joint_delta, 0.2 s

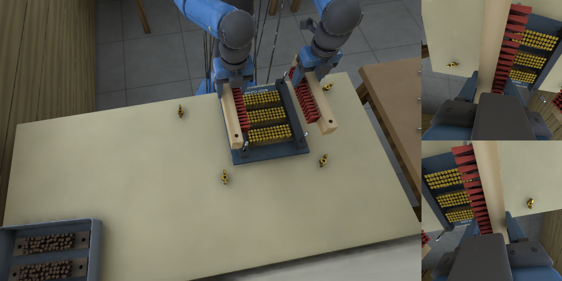R joints -19 -6 120 0 -114 19, 366 -119 178, 0 0 -100, 0 -100 0, 57. L joints -20 -6 119 0 -113 22, 367 110 178, 0 0 -100, 3 -100 0, 57. Torso joints 809. Base. Camera 767 -234 789, -38 5 -92, 16 99 -1

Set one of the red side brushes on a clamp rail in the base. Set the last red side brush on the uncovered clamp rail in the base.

R479501491502509521491 L477501492500506508491 B500500500
